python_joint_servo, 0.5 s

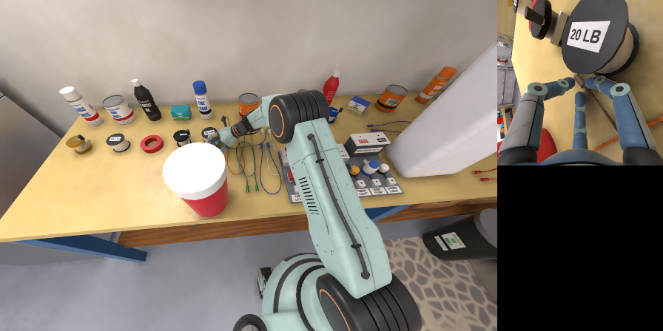R joints -13 55 77 70 52 57, 601 336 25, 6 78 -62, -5 -61 -79, 19, tips 0 -18 146, 15 9 147, -15 9 147. Torso joints 317. Base. Head -5 55. Camera 41 204 639, 57 -5 -82, -9 -100 0
arm.servo_j([-0.229, 0.964, 1.336, 1.226, 0.904, 0.994])
arm.gripper.move(0.019)
arm.move_thumb(0.000, -0.018, 0.146)
arm.move_index(0.015, 0.009, 0.147)
arm.move_middle(-0.015, 0.009, 0.147)
torso.move(0.317)
base.move(0.000, 0.000, 0.000)
head.move(-0.086, 0.958)

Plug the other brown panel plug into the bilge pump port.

arm.servo_j([-0.231, 0.995, 1.322, 1.243, 0.896, 0.972])
arm.gripper.move(0.020)
arm.move_index(0.015, 0.009, 0.146)
arm.move_middle(-0.015, 0.009, 0.146)
